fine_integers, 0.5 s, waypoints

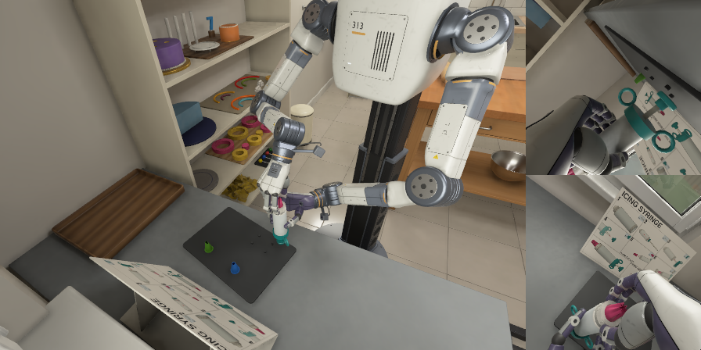R 471 -15 208, -2 2 -100, 96 28 -1, 32, tips 14 23 124, 24 70 125, 7 70 125, -10 42 56, -22 42 51. L 469 -16 129, 96 27 4, -27 96 5, 36, tips 15 -20 124, 21 -71 125, 4 -71 126, -12 -72 121, -28 -68 109. Camera 840 399 787, -47 -61 -64, -76 65 -6
47054,-1531,20750,-18719,-24852,-94,3154,1418,2316,12426,2417,6974,12508,659,6966,12498,-988,4206,5600,-2180,4156,5082,46930,-1574,12857,-1771,15298,2551,3582,1525,-2018,12438,2129,-7088,12506,447,-7113,12555,-1195,-7178,12101,-2788,-6807,10934

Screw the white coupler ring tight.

47090,-1517,20846,-24223,-19884,-26,1657,1828,4316,11927,2277,6134,12311,625,6115,12204,-999,4226,5585,-2128,4115,5107,46942,-1572,12868,-1774,15299,2564,2094,1547,-5220,11433,2068,-5410,12039,417,-6369,12319,-1126,-6757,12003,-2758,-6660,10923
